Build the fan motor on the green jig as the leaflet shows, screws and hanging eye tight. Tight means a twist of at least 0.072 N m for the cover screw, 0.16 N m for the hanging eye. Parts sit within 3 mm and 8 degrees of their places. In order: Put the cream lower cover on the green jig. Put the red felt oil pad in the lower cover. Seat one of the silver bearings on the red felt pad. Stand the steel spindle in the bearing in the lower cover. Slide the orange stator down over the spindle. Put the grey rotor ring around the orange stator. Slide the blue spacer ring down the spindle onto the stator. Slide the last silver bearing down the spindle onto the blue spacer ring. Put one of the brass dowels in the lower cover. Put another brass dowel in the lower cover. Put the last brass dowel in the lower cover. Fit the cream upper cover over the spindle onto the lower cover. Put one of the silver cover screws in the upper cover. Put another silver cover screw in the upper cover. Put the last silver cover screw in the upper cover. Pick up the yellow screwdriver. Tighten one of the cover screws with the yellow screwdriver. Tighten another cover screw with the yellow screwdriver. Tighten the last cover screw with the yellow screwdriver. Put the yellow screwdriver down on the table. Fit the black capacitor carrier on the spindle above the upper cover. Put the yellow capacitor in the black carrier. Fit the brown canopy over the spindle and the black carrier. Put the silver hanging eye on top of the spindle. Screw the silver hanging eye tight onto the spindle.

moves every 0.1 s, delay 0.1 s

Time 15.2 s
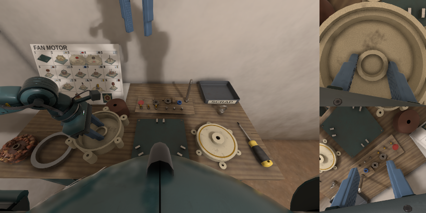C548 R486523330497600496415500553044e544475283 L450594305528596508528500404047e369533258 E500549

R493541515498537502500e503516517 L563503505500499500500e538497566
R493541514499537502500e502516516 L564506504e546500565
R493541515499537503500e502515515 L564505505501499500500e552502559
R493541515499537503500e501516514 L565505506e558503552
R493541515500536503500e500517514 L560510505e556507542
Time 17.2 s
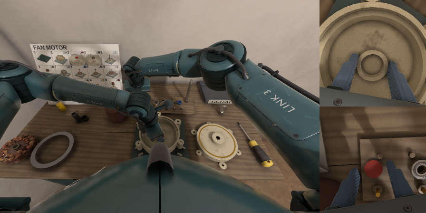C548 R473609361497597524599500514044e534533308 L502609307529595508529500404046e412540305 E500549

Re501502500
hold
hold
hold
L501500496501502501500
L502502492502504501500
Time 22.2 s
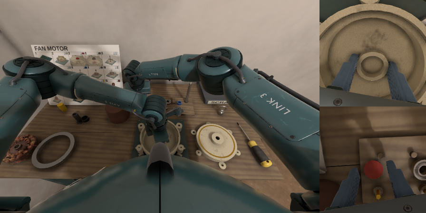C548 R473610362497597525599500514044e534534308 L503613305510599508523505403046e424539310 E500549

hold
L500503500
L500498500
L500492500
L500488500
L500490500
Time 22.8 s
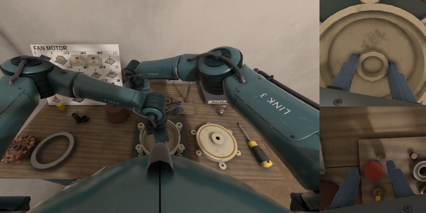C548 R473610361497597525599500514044e534534308 L503611305511599506523503403046e423538309 E500549

hold
hold
hold
L500501499498500502500
L500504499496500503500e509498502
L500507500496500503500
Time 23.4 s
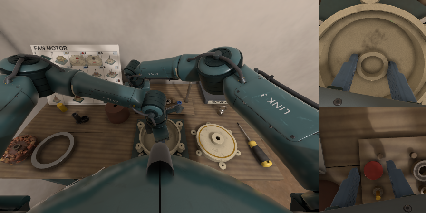C548 R473610361497597525599500514044e534534308 L503611305509600504523502403046e425538309 E500549

L500508500
L500510500
L500512500
L500510500
hold
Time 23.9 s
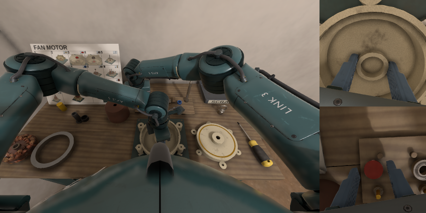C548 R473609362497597525599500514044e534533308 L503613305506600504523502403047e427537310 E500549

hold
L500503500
L500497499
L500492499
L500488500
L500490500
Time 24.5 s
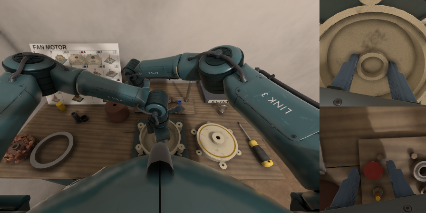C548 R473609361497597524599500514044e534533308 L503611305507600501524500403047e425536309 E500549

hold
hold
hold
L501501500498500501500
L501502499495501502500
hold
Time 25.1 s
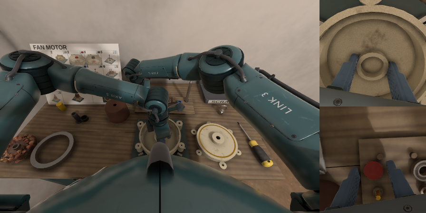C548 R473609361497597525599500514044e534533308 L503610305506600499523498403047e426537310 E500549

hold
L499499500500500500500
hold
hold
L500501500
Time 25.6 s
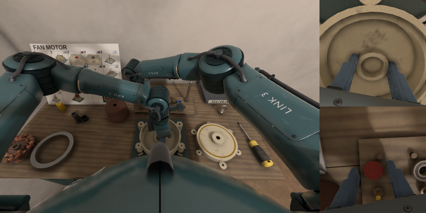C548 R473609361497597525599500514044e534533308 L503610305505600497523496403047e426537310 E500549

L500504500
L500506500
L500507500
L500507500
L500507500
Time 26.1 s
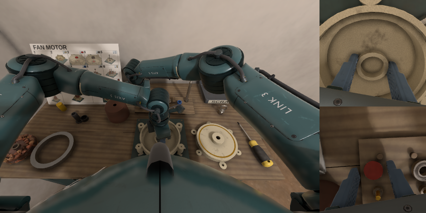C548 R473609361497597525599500514044e534533308 L503613305505600497523496403047e427539310 E500549

L500505500
hold
hold
R499505499
R499509498
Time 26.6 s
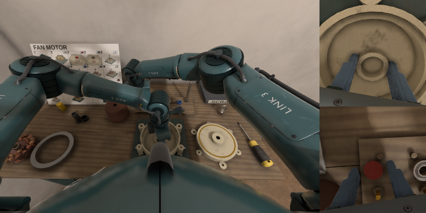C548 R473610361497597525599500514044e534534308 L503614305505600498523497403047e427539310 E500549

R499512499
R499510500
R500507500
hold
hold
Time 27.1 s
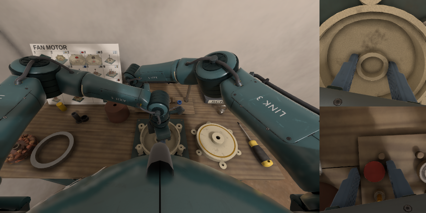C548 R472614361496597525599500514044e533536308 L503614305505600498523497403047e427539310 E500549

R501502500500501500460 L500504500499500500520
R501502500500501500460
R501502500500500499461
hold
hold
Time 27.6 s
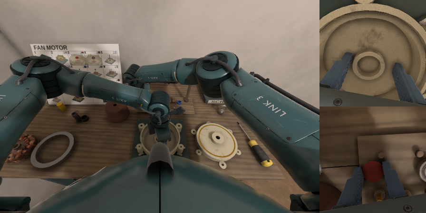C548 R472614361496597525599500514032e533536308 L503614304504600497523496403065e427539310 E500549

hold
L498499504501500500500
L497491503504500500500
L491479496505501499500
L478469490505500500500
R501496500 L463469487505500500500
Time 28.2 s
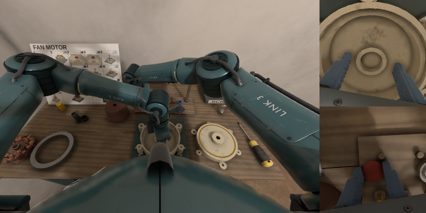C548 R472614361496597525599500514031e533536308 L502610304505600502523500403067e425536310 E500549

R501485498 L452474487
R505474490 L445482489501500500500e443484473
R512468475e526461505 L441488491501499500500e439488464
R519472460e535455503 L440493493501496499500e437495454
R524481449499500501500e536458500 L440496495501492498500e438501444
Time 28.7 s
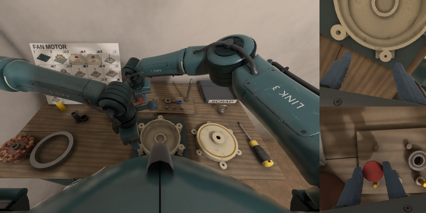C548 R476603353497597525599500514031e543521309 L473597298506600508524506403067e392527293 E500549

R527489443 L439500499501488497500e443505435
R529490441 L440501505503485496500
R528490440 L440501506504483496500
R528490441 L440502502503483496500
R526497446 L440502497503483495500
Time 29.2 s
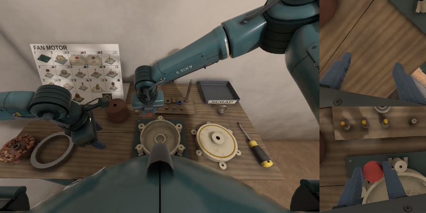C548 R489598327496597525599500514031e556507307 L444597300510599514545508411067e370531262 E500549

R522508453 L440501493504482495500
R516519466 L440501492504482495500
R508524483500500500500e493509504 L440501495504482495500e507514432
R502520494e492509504 L439502499504482496500e511514445
L439502500504483495500e512510456
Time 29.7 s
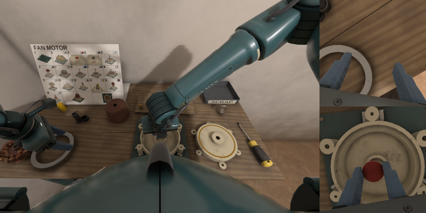C548 R499604306497597525599500514031e559505306 L409598298513596525574508433067e368539214 E500549

R500502500 L439501500504483495500e511507467
L439500500504482495500e510508476
L439500501504482496500e508508482
R500500500 L439501500504482496500e505504491
L443505500503484496500e503505494
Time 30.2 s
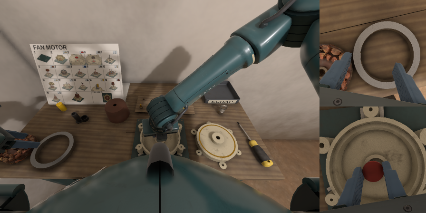C548 R499605306496597525599500514031e559506306 L376598299512593536591504460067e372543202 E500549

L451511500503486496500
L466516501503490498500
L483520500501495499500
L494517500500498500500
hold
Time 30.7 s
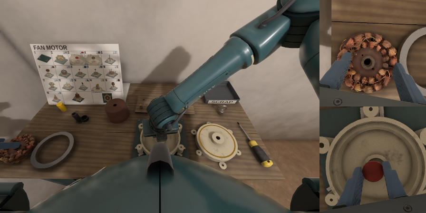C548 R499605306497597525599500514031e558506306 L358605299510590542597500477067e372544203 E500549

L500502500
hold
hold
R502507500
R503514500
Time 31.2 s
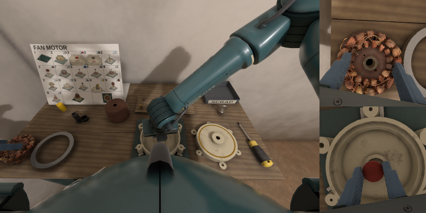C548 R500606306497597525599500514031e558506306 L357606299509590542597500478067e372544203 E500549

R503515500
R501512500
hold
R500502499
hold
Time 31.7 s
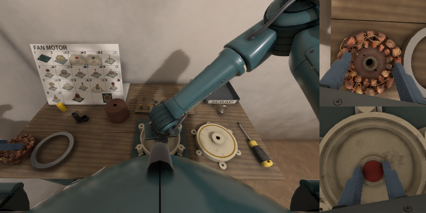C548 R500611306496597525599500513031e558510308 L357606299509590542597500478067e372544203 E500549

hold
R500500500500500500510 L500500500500500500462
hold
hold
hold
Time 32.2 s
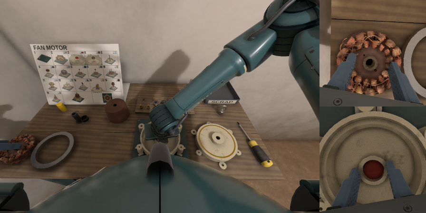C548 R500611306496597525599500513041e558510308 L357606299509590542597500478043e372544203 E500549

hold
hold
R500498500
R500490500
R500479502e505483494
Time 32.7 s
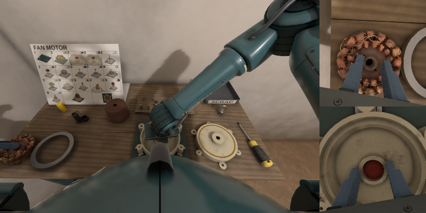C548 R500610306496597525599500513041e558509307 L357606299509590542597500478029e372544203 E500549

R499468509500499500500
R498464518499497500500
R497476534498495499500
R495491549497493499500
R494503558496491499500
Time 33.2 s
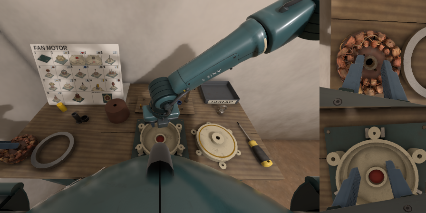C548 R499597316496597523598500519041e564502304 L357606299509590542597500478029e372544203 E500549

R493507561497490499500
R493508561497490499500
R493509560497490499500
R495513554498491499500
R495517545498492499500
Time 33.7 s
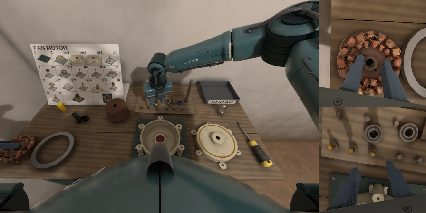C548 R495601351494599515593500537041e560520310 L357606299509590542597500478029e372544203 E500549

R497521528499495499500
R498522513
R499514504
hold
hold
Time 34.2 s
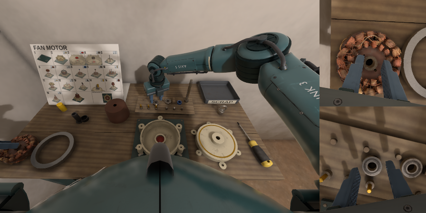C548 R494609359494599513591500541041e555528311 L357606299509590542597500478029e372544203 E500549

hold
R500505500500500500504
R499509500
R499511499
R499509499
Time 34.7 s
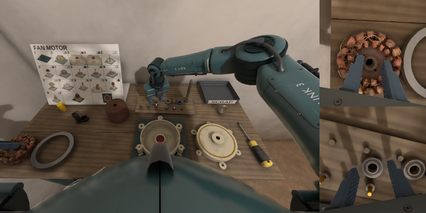C548 R494611359494599513591500541045e554529311 L357606299509590542597500478029e372544203 E500549

R500506500
hold
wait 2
R500500500500500500460
R500500500500500500460
R500500500500500500460
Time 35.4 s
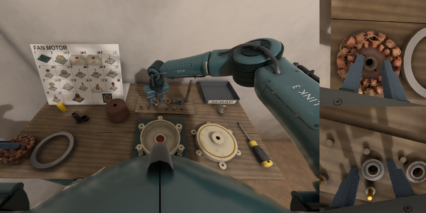C548 R493613359494599514591500541044e554531311 L357606299509590542597500478029e372544203 E500549

R500500500500500500465
hold
hold
R500495500
R500486499
R501475491
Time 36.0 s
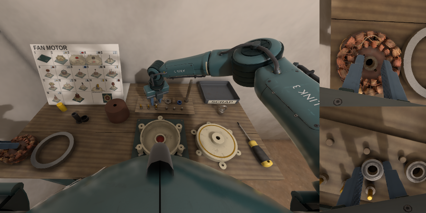C548 R493612358494599514591500541033e555529311 L357606299509590542597500478029e372544203 E500549

R502469477
R504471462e520464494
R506480450
R507488443
R507491439
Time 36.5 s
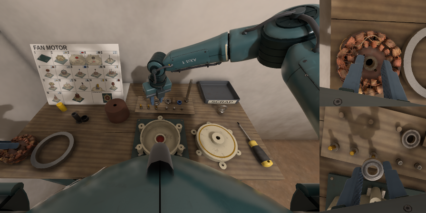C548 R495600344494599514591500541033e562516309 L357606299509590542597500478029e372544203 E500549

R507491439
R506491439500500500500
R506498446e502482493
R505511456e495492498
R503521470e491504503
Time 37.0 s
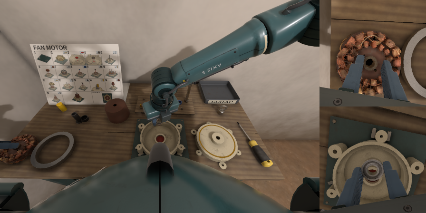C548 R500597311494599515591499540033e566503305 L357606299509590542597500478029e372544203 E500549

R501523485e491510505
R500518495e494509504
Re498505502
R500502500
hold
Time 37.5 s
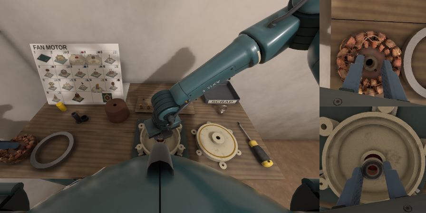C548 R500605305494599514591500540033e564507306 L357606299509590542597500478029e372544203 E500549

hold
R500505500
R500511501
R500513501
R500512500
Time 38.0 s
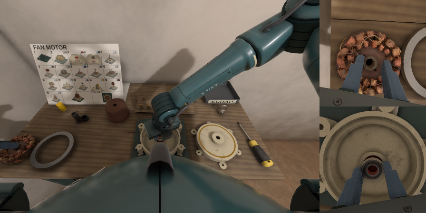C548 R500608305494599514592500540033e563509307 L357606299509590542597500478029e372544203 E500549

R500509500
R500507500
hold
R500503500
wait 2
R500503500500500500510
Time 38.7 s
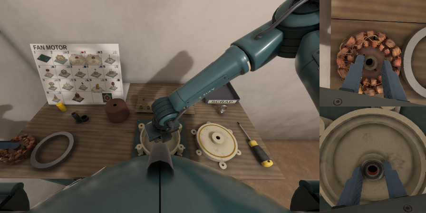C548 R500611305494599514591499540033e562511308 L357606299509590542597500478029e372544203 E500549

R500503500500500500508
hold
hold
R500498501499500499500
R500493501496500498500
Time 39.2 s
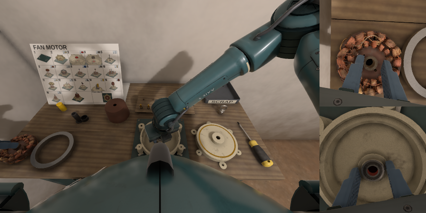C548 R500611305494599514591499541041e562511308 L357606299509590542597500478029e372544203 E500549

R500490501493500497500e502495499
R500492500490500496500e500499500
R500496500491500496500
hold
R499499500
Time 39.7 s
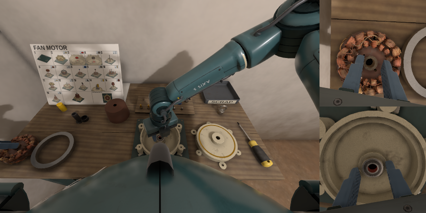C548 R500608305500600501591499541041e562511308 L357606299509591542597500478029e372544203 E500549

hold
R500500500
R501500500500500500474
hold
R500500500
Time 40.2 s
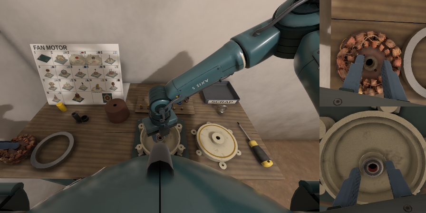C548 R500608305500600501591499541034e562511308 L357606299509590542597500478029e372544203 E500549

hold
hold
hold
R500502500
R500506500
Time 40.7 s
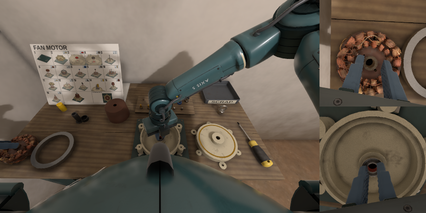C548 R500608305500600501591499541015e562511308 L357606299509590542597500478029e372544203 E500549

R500510500
R500512500
R500514500
R500516500
R501516500499500500500
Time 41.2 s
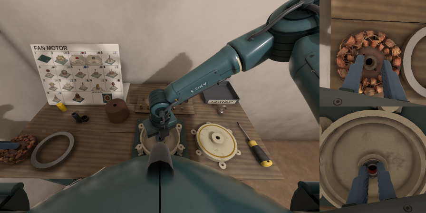C548 R500611306500600501591499541015e561513309 L357606299509590542597500478029e372544204 E500549

hold
hold
R501506500499500500515
R501494500
R501473503500500500500
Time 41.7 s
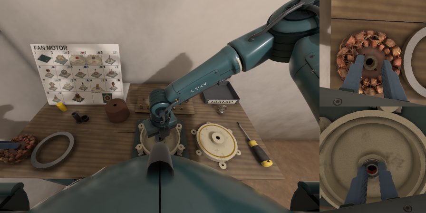C548 R501611305501600500591499540023e562514309 L357606299509590542597500478029e372544203 E500549

R504454508
R513452521501500501500
R521460534502500501500
R527468544503500501500
R529474547503500501500
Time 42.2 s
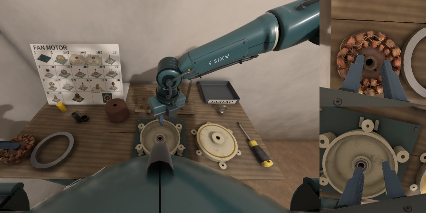C548 R506590316499600503591500541030e573505304 L357606299509590542597500478029e372544203 E500549

R530477548503500501500e525497491
R530478548503500501500e520498492
R530478549503500501500e517500493
R530478548503500502500
R530477548504500501500
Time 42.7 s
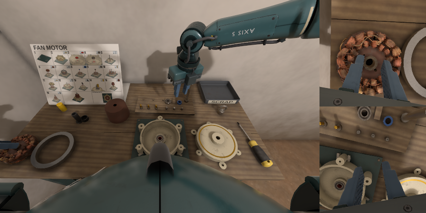C548 R524576344496600509591500541030e587504299 L357606299509590542597500478029e372544203 E500549

R529480546504500501500
R525488540
R520498531502500501500
R511510519
R505516509
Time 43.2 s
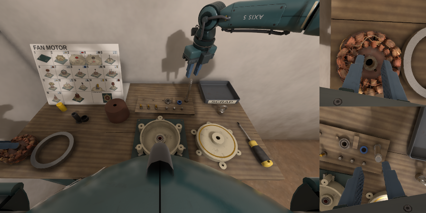C548 R535571362494599513591501541030e588507300 L357606299509590542597500478029e372544203 E500549

R501513502
hold
hold
hold
R500507502
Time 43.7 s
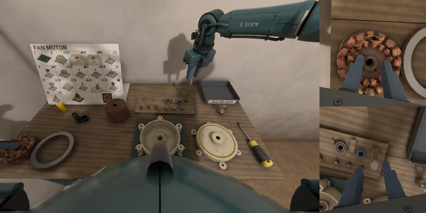C548 R535575363494599513591500541030e588509301 L357606299509590542597500478029e372544203 E500549

R500516503500501500500
R500524502
R500526501
R500524500
R500519500
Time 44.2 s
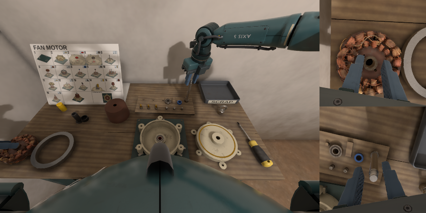C548 R535585364494599513592500540030e588513302 L357606299509590542597500478029e372544203 E500549

R500510500501500500500
hold
hold
R500500500
R500500500500500500470
